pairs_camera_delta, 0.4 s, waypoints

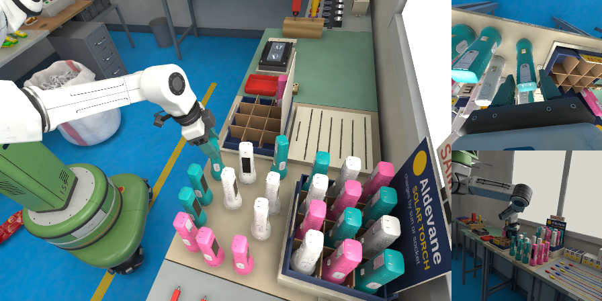R -34 -13 668, 41 56 72, -5 -78 63, 51. Base. Camera 630, -11 -62 -78

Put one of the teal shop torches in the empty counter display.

position x=+1 y=+1 z=+2 grip=-22
